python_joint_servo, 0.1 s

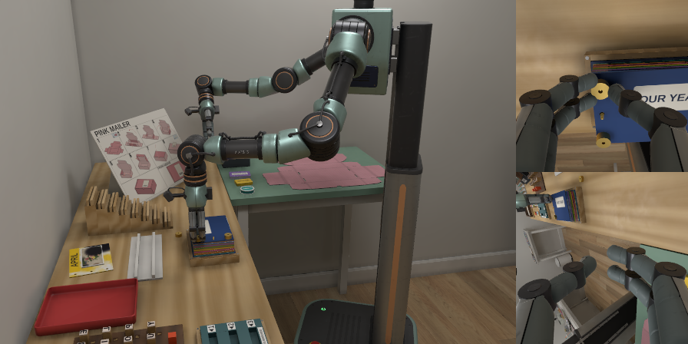R joints 51 -8 39 45 -103 79, 577 15 215, -31 71 -63, 25 -58 -78, 10, tips 0 -14 146, 12 13 146, -12 13 146. L joints 3 48 81 49 -86 104, 421 536 86, 0 -1 -100, 35 -94 1, 10, tips 0 15 145, 12 -13 147, -12 -12 147. Torso joints 824. Base. Camera -32 1619 668, 24 -91 -33, -97 -25 -1
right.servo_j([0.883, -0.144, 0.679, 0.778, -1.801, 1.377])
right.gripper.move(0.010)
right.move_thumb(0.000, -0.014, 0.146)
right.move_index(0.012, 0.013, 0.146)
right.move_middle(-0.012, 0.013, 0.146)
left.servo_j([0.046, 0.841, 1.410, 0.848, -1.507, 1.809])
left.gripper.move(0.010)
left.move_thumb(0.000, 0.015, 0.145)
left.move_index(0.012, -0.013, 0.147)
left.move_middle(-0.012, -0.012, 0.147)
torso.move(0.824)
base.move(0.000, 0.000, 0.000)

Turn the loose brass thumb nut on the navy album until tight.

left.servo_j([0.046, 0.840, 1.409, 0.847, -1.511, 1.293])
left.gripper.move(0.000)
left.move_thumb(0.000, 0.001, 0.139)
left.move_index(0.012, -0.003, 0.143)
left.move_middle(-0.012, -0.001, 0.143)
